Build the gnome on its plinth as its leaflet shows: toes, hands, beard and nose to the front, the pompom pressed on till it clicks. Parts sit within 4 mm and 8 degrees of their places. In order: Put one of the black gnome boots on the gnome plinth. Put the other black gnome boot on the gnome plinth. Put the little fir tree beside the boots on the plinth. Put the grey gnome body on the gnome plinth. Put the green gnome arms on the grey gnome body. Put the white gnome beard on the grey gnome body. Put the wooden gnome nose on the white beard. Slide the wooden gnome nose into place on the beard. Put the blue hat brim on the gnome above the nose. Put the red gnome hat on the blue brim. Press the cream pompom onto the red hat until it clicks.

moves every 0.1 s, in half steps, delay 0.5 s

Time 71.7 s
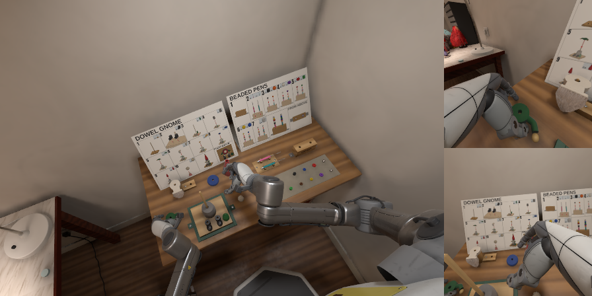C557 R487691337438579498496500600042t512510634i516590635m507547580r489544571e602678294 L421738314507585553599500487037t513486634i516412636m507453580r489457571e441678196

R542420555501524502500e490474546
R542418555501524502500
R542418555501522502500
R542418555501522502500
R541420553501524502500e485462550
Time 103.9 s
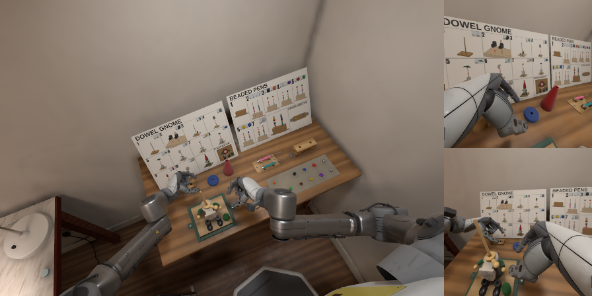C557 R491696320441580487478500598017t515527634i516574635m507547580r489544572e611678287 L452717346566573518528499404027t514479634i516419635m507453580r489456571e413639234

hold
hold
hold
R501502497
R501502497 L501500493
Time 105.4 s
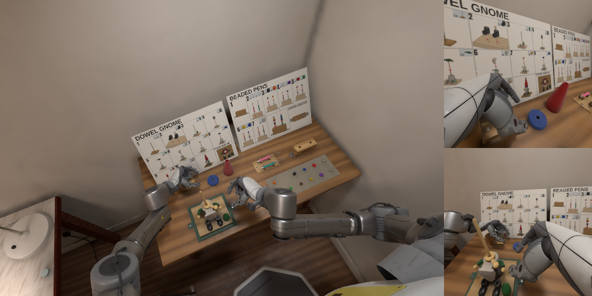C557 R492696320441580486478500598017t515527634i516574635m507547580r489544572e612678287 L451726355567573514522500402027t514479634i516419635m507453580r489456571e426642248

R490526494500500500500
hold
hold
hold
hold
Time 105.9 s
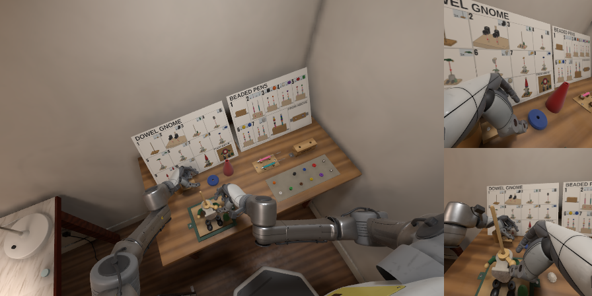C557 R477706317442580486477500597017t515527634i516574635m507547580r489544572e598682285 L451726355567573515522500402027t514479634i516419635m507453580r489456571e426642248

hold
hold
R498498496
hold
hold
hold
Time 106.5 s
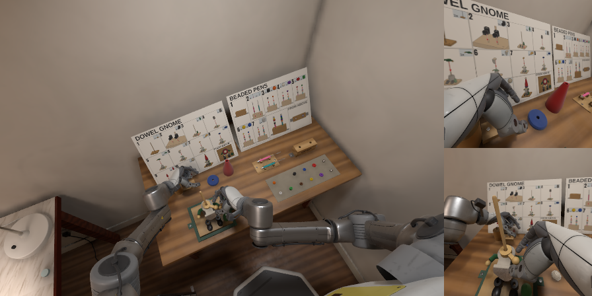C557 R476709317442580486477500597017t515527634i516574635m507547580r489544572e597683284 L451726355567573514522500402027t514479634i516419635m507453580r489456571e426642248

Rt501503500i500497500
Rt501505500i500496500
Ri500496500
Rt501504500i500496500
Rt500503500i500496500
Rt500503500i500496500
Rt500503500i500495500
Rt500504500i500495500
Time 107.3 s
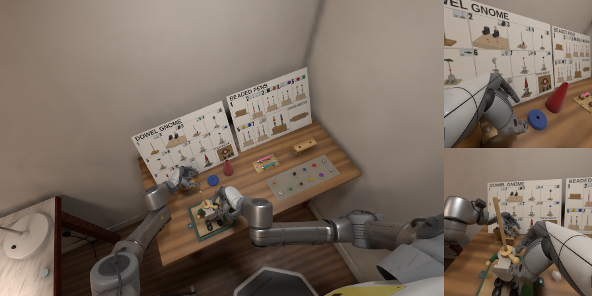C557 R476709317442580486477500597014t515529634i516572635m507547580r489544572e597683284 L451726355567573514522500402027t514479634i516419635m507453580r489456571e426642248

Rt501504500i501495500
Rt500501499i500498499
Rt500504498i501496498m500500497r500500498
Rt500504499r500500497
Rt501506499i501495499m500500496r500500497
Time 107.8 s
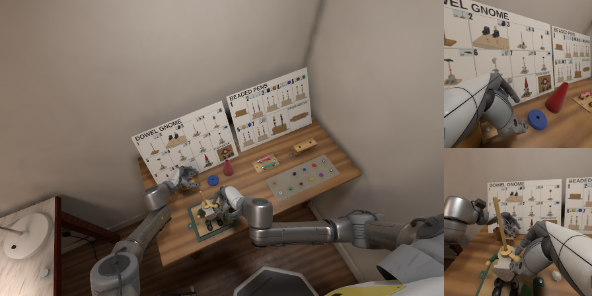C557 R476709317442580486477500597006t516535634i517567635m507547580r489544572e597683284 L451726355567573514522500402027t514479634i516419635m507453580r489456571e426642248

R500500496m500500497r500500497
Rm500500497r500500497
Rr500501497
hold
R498500496500502500500
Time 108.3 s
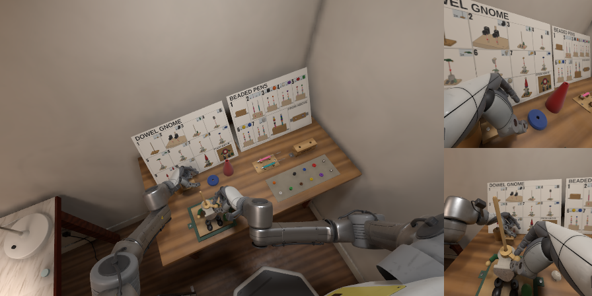C557 R476709317442580486477500597004t516535634i517564635m507547578r489544570e597683284 L451726355567573514522500402027t514479634i516419635m507453580r489456571e426642248

R498500492500510500500
R498498487500520500500
R496498484502528499500
R495500482502532499500t501506499i500494499m500500498
R493502481500534500500i500494498r500500499e459510460
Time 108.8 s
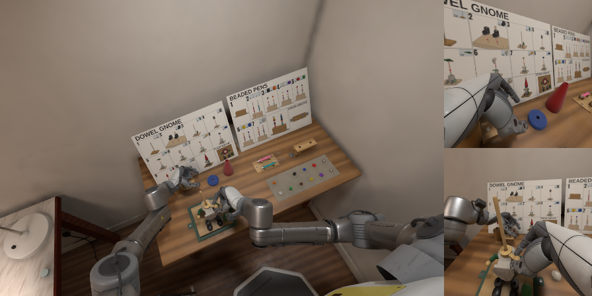C557 R476709317442580486477500597004t516536634i517564636m507548575r489545565e597683284 L451726355567573514522500402027t514479634i516419635m507453580r489456571e426642248

R494502483500536500500m500500498e460504483
R492500484502536499500t501506498i501494498e456502498
R490500485502536499500m500500499r500500499e454500503
R490502485500536500500e451500496
R489502483500536500500e445500481
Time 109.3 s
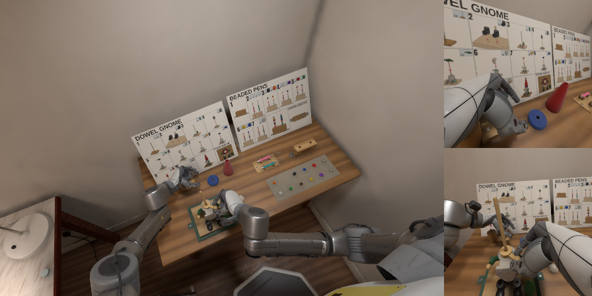C557 R475708315440580497495500600003t516536634i517564636m507548574r489545565e591687272 L451726355567573515522500402027t514479634i516419635m507453580r489456571e426642248

R489500483499534498500
R487500484499534498500
R488502486501534497500e443494480
R489502488502528499500e453492500
R493504490500520500500e465492511
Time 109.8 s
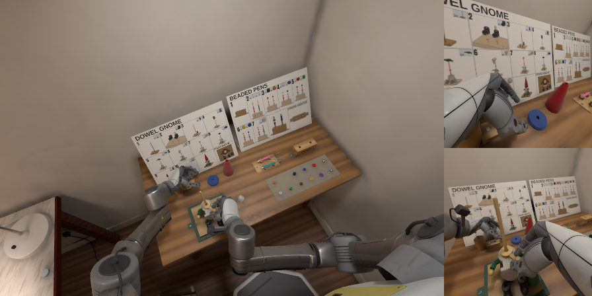C557 R473708312442580517528500596002t516538634i517563635m507548572r489545564e580687268 L451726355567573514522500402027t514479634i516419635m507453580r489456571e426642248

R495502494500512500500e478494514
R498502496499506498500
hold
hold
Rt500502500i500496499e500500518 L503498496498504505500t500502500i500498500
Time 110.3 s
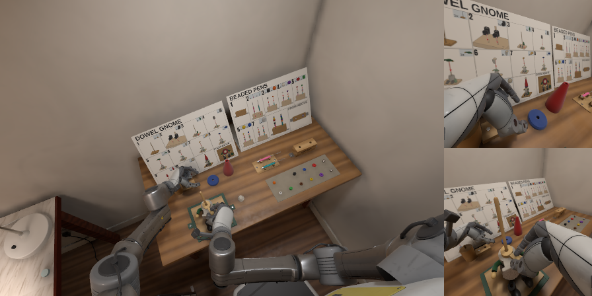C557 R471708310450580533555499584001t517539633i517563635m507548572r489545564e566687260 L451726355567573515522500402027t514479634i516419635m507453580r489456571e426642248

Rt500501500i500499500 L503496501499510512500t499506500i500495500
Rt500499500i500501500 L505494504498518519500t499509500i500491500
Re501498515 L505496504496520522500t498510500i500490500
Rt500499500i500501500 L505494504497518520500t499509500i500491500
Rt500498500i500501500 L503494501498512514500
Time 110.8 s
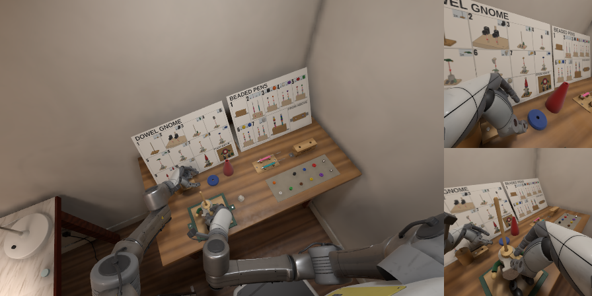C557 R470708310452580536560499580000t517539633i517563635m507548572r489545564e563686261 L451726355567573514522500402027t514479634i516419635m507453580r489456571e426642248

Rt499496500i499503500 L502496495500506509500
R500496496t499492500i499509500m500500502r500499502
R505480493t498489500i498513499m500498504r500499505e502498521
R514462488t498488500i499514499m500499505r500499506e507500523
R536454479t498488500i500511500m500500505e525504510
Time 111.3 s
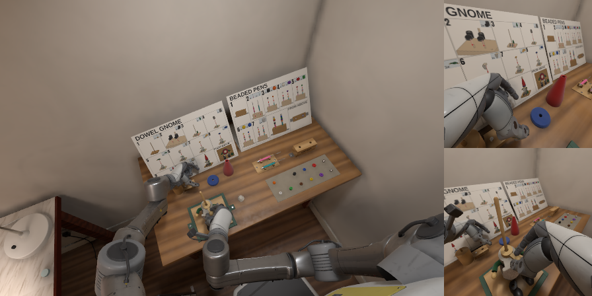C557 R470708310452580536560500580002t516538634i517565635m507548572r489545564e563686263 L451725357556583504508500400043t512490634i516408636m507453580r489456571e430637255

R556460478500496500500t498488500i500510500m500500502r500500503
R557488516501492502500t498488500i500509500m500500503
R549518560501488502500i500508500m500500502
R539534585501488502500e573496568
R535536590503486501500e570490567
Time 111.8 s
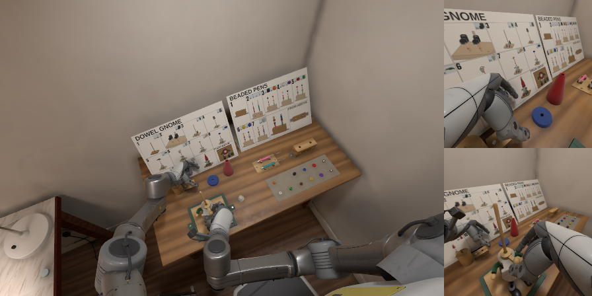C557 R472704309452580536560500580019t515526634i516577635m507546576r489544568e564686265 L451725358553585503505500400047t512493634i516406636m507453580r489456571e430636257

R535536590504486503500e566488554
R538536588502486504500
R538534586502486504500
R537534589501486502500
R536536592501486502500e552472566
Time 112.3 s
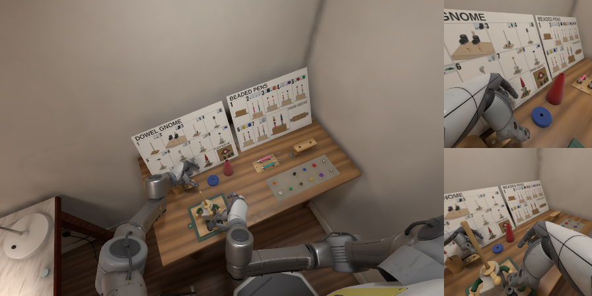C557 R485703317448580532553500585041t512511634i516591635m507547580r489544571e580687271 L451725358553585503505500400047t512493634i516406636m507453580r489456571e430636257

R535536590502486504500e549468565
R535534586504486503500e542468560
R534532579503488501500e533470551
R527524562501490502500e521476541
R519516542501494502500e511480530
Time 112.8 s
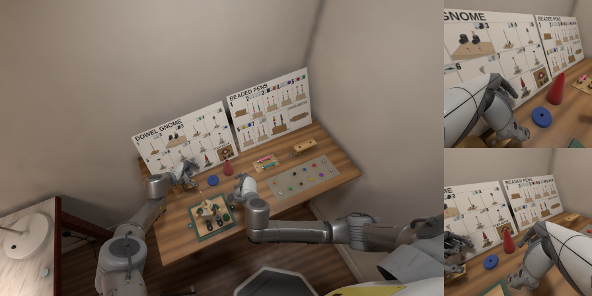C557 R494713341443578526542500591042t512511634i516591635m507547580r489544571e596683283 L451725358553585503505500400047t511493634i516406636m507453580r489456571e430636256

R511510521e504488521
Re497496513
hold
hold
hold
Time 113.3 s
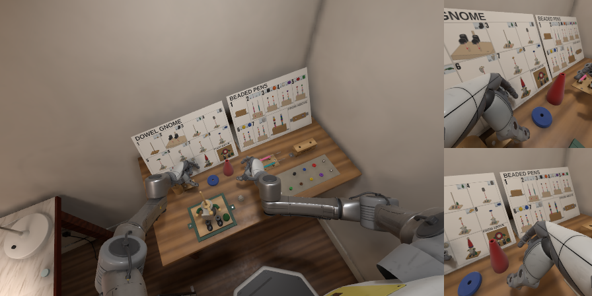C557 R502722362439577520531500595042t512511634i516591635m507547580r489544571e607676296 L451725358553585503505500400047t512493634i516406636m507453580r489456571e430636256

hold
R495492478500498500500
R489484456500496500500
R481476433500496500500
R478470417500496500500
R475466407500494500500e494510479
